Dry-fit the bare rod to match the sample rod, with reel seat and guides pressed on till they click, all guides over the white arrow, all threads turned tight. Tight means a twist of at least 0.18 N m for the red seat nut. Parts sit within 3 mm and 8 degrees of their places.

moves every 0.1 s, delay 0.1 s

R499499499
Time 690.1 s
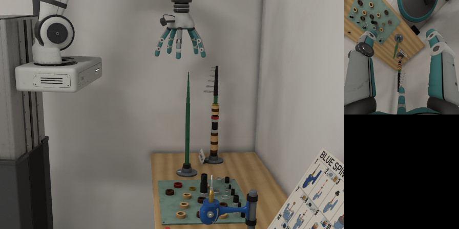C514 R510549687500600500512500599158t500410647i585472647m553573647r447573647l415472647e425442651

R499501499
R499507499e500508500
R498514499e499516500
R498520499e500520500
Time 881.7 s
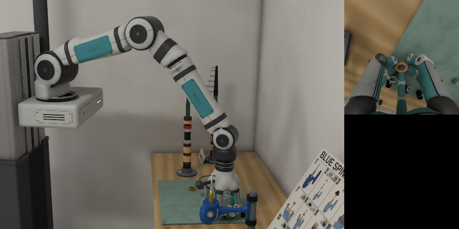C514 R543664587500600500532500595028t500479647i521494648m513518647r487518647l478493647e480525611

hold
Ri494502497r503495497l505502498
Ri495502497m497496498
R499493500t500503499
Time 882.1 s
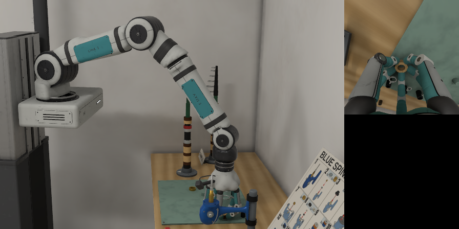C514 R543664587500600500532500595026t500479646i520493647m512517646r487517646l479493646e480525611

R499482500m498496498
R499469501
R498457503
R497451508500499500500
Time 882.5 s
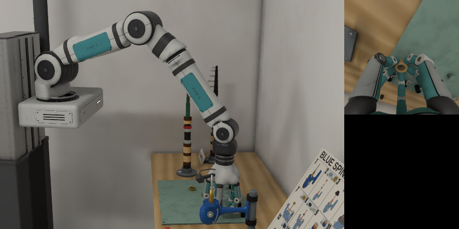C514 R543657587500600500532500595026t500478646i520493646m512517646r487517646l479493646e478519612

R496449514
R494451521500498500500
R492455528501497500500
R490458533501496501500
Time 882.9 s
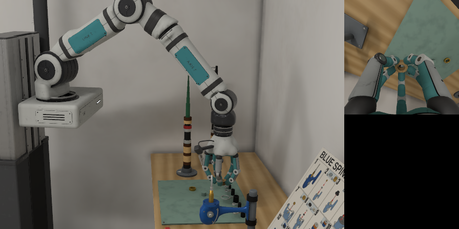C514 R541635594501600500530500595026t500478646i520493646m513517646r487517646l479493646e470503618

R490461535500496501500
R489462537500497501500
R489462538501497500500
R489462537501496500500
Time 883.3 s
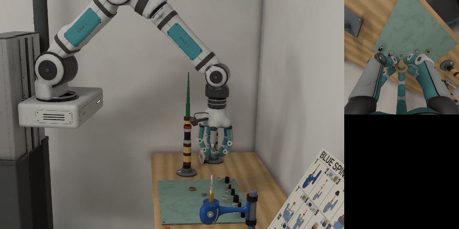C514 R537618609500600500525500597026t500478646i520493646m513517646r487517646l479493646e460491628

R489462537500496501500
R490462537500496501500
R490462537501496500500
R489462537501497500500
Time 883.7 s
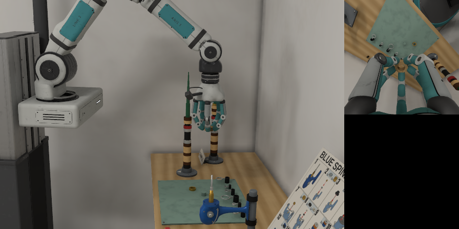C514 R533601626500600499519501598026t500478646i520493646m513517646r487517646l479493646e448481636

R489462537501497501500
R489463537501496501500l505501498
R490463536500496500500
R489462536500496500500
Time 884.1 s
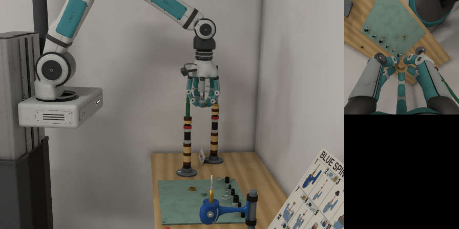C514 R528584643500600500514500599026t500478646i520493646m513517646r487517646l479493646e437475642

R489462537501496501500
R489463537501496501500
R489465538501497500500
R488471541501497500500
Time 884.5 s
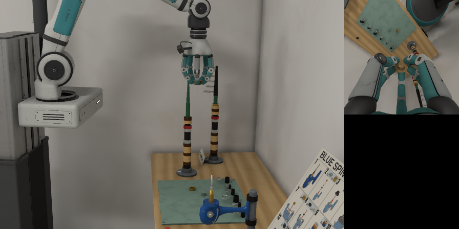C514 R524568660500600500508500600026t500478646i520493646m512517646r487517646l479493646e429472645

R487480544
R489488540500499500500
R491495531
R494499519
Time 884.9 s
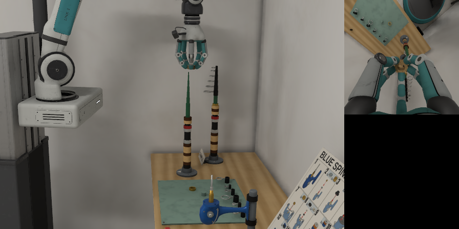C514 R519559679500600499505501600026t500478646i520493646m512517646r487517646l479493646e425471648

R497500507m498497499l506502497
hold
hold
R499499499501500500500
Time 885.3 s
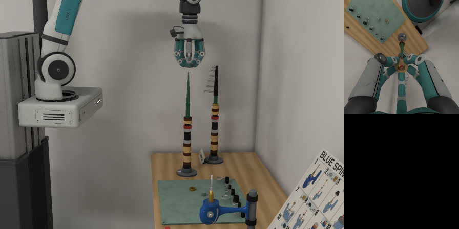C514 R518559685500600500505500600027t500478646i520493646m513517646r487517646l479493646e425472649

hold
R498505499i496502498m498497498r502496498l504502498
R498515499t500502499m499497498l503502498
R498524500502500500500i497501499m499498499r501497499
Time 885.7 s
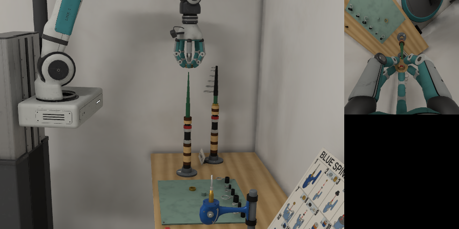C514 R518560685500600500505500600027t500479646i520493646m513517646r487517646l479493646e425472649

R498531499505500500500
R498533497510500499500l503501499
R498531496515500499500m499498499r501497499
R498529496517500499500t500501500
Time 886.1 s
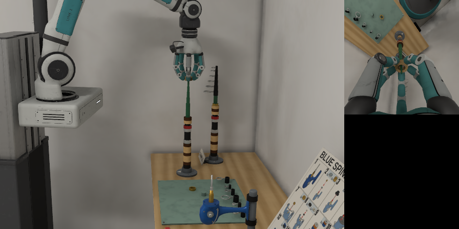C514 R518573685500600508505492600027t500478646i521493647m513517646r487517646l479493646e428472649

R499529496518500499500
R499523496518500499500i497501499
R498513495518500499500r501498499l503501499
R498504495518500499500
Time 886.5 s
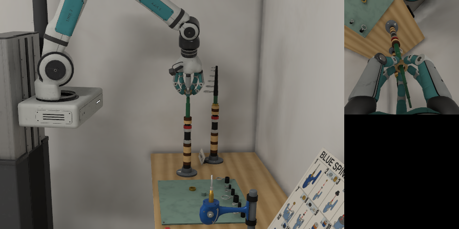C514 R518585684501594534504466594027t500478646i520493647m513517646r487517647l479493646e431473646

R498501495518500499500
R498501496518500499500m500499500
R499502496517500499500
R499502496518500499500i498501499m499498499r502497498
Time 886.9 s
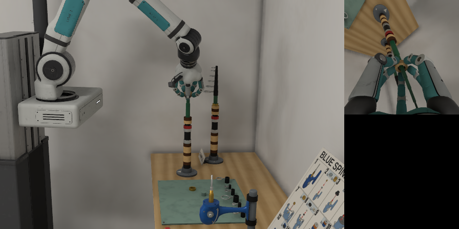C514 R517587683502581559504441581028t500478646i520493647m513518647r486518647l479493646e435474642

R499501496518500499500l502501499
R499504496516500499500
R499510497513500499500m498496498
R498517498508500500500m498496498
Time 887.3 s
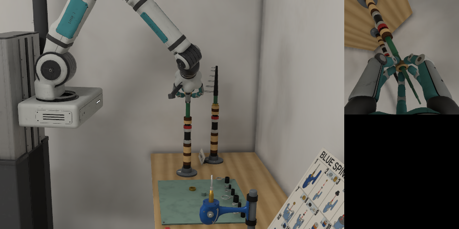C514 R518587683504563577503423563030t500479646i520494647m514519647r486519647l479493646e442477639

R498522499504500500500i497500499m498498499
R498524500500500500500t500501500r501499500
R498524500498500500500
R498520500494500501500i498501499
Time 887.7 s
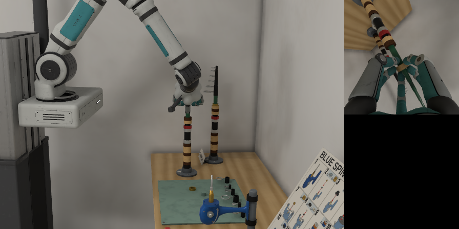C514 R517596682504557582503418557025t500479646i519493646m512517646r487516646l480493645e450482637

R499514501488500501500
R499510501484500500500m498498499
R499508501484500500500
R499507500489500500500t500499500i499501499m499499499r502498499l500501500
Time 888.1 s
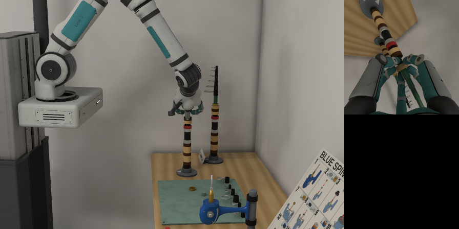C514 R517604683503569572503428569026t500480646i519493646m513517646r486518647l480493646e450482639

R499506499495500500500t500493501i504499500m502503500r499503500l496499501
R499505500t500488502i510497501m505507501r496507500l492497501
R499504500t500485503i511496501m506507501r495507500l491497501
Rt500482504m506507500r494507500
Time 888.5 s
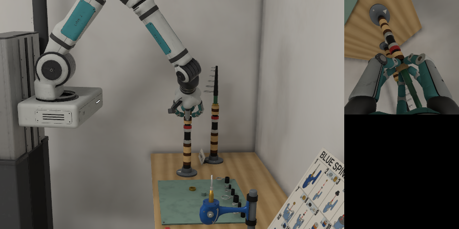C514 R517606683503576565503435576028t500483643i522493646m514520646r486520646l476492646e449481641

Rt500480506m503504500r497504500
Rt500477507m501501500r499501500
Rt500496501
R498496495499500500500t500504500
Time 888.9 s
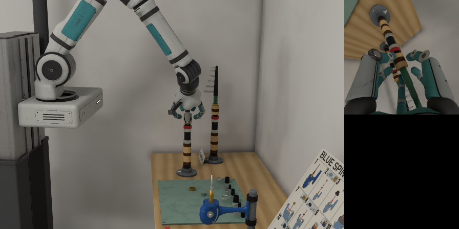C514 R517608683503577564503436576051t500464647i530490647m519526647r481526646l470490647e450482641

R498493487498500500500t500506499
R498490477496500500500t500498500i505499500m503504500r497504500l494498500
R498488467494500500500t500492500i509497500m505507500r495507500l491497500
R497489462491500500500t500491500i510497500m506508500r494508500l490497500
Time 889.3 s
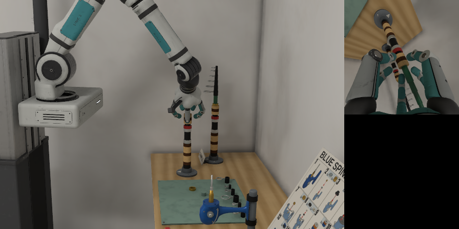C514 R517605677503579562504438579050t500466647i531490647m519526647r481527646l469490647e447480640

R497492459487500501500
R498495459485500501500
R498497461485500501500
R498498466486500501500
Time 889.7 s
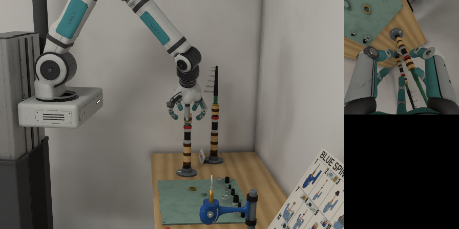C514 R516602659502588547504453588068t500458647i541487647m525534647r475534647l459487647e441477637

R498499474488500500500
R498499483492500500500
hold
R499500498
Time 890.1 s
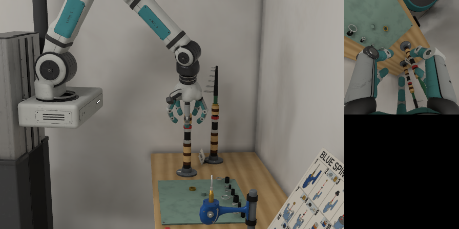C514 R516602647501595532505468595069t500457647i541487647m525534647r475535647l459487647e438476637

hold
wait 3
R498499499
hold
hold
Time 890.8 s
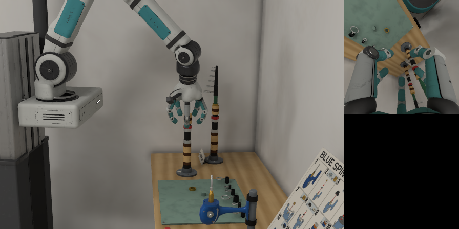C514 R516602647501595531505469595069t500457647i541487647m525534647r475535647l459487647e438476637

hold
Rt500497501i504499501m502502501r498502501l496499501
Rt500486503i516495502m508511503r492511503l484495502
Rt500470503i541487500m515521503r482525503l459486500
Rt500463501i562480485m522531500r479529501l438479485
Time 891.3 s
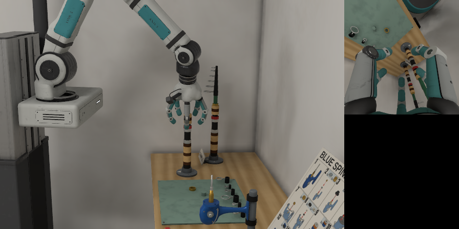C514 R515602647501595531505469595086t500448649i551484649m530541649r470541649l449484649e438476637

Rt500468497i553483481m520528497r481527497l448483481
Rt500482496r488516496
Rt500492497i513496490r494508497l486496490
Rl494498496
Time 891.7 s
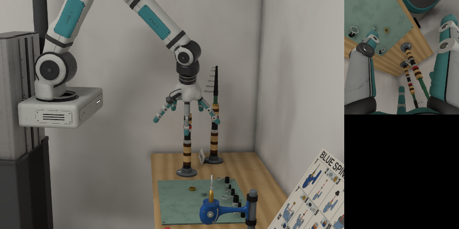C514 R515602647501595531505469595158t500412647i609465632m552571647r449571647l392465633e438476637

Rl497499497
Ri501499499
R499501499t500507500m498498500r502497500
R499505498499499500500t500510500m496495500r504494500
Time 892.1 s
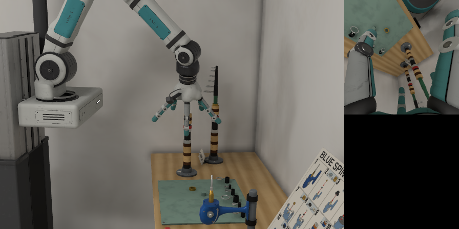C514 R515602647501595531505469595158t500410646i613463629m552572647r448572647l390464632e438476637

R500508498498499500500t500512500m495493500r506492500
R500508499498499500500t500510500m494492500r506492500
R500508499498499500500t500507500m494492500r506492500
R500509498498499500500t500505500m494492500r506492500
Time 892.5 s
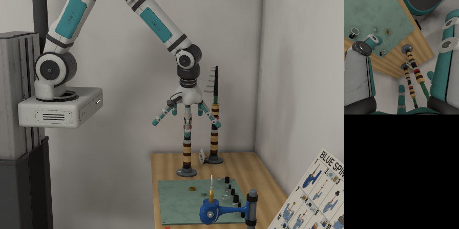C514 R516606647500596529503471596137t500425647i613463629m546563647r455562647l391465633e440477637

R501511497498499499500t500504500m494492500r506491500
R501514497497499499500t500505500m494492500r507491500
R500516498496499500500t500506500m494492500r507491500
R501516498496499500500t500507500m494492500r507491500
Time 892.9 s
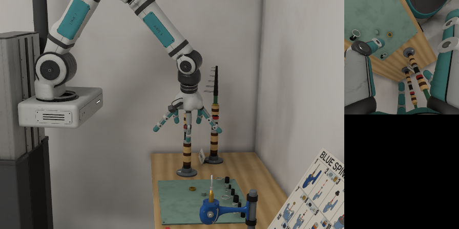C514 R517612646500597525501475597117t500431647i613463629m538553647r462552647l391465633e444479637

R502516497496498500500t500508500m494491500r506491500
R501516497497498500500t500508500m494491500r507491500
R501517497497498500500t500508500m494491500r507491500
R501517497496498499500t500508500m493491499r507490496
